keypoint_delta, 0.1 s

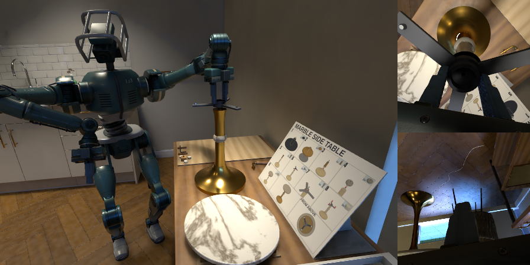R -422 437 702, 12 82 -56, 98 0 20, 0. L 75 184 856, 0 100 0, 81 0 58, 44. Base. Camera 559, -1 35 94, 100 4 0

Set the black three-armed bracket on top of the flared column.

R500500500 L500502501492500495508500507 B500500500
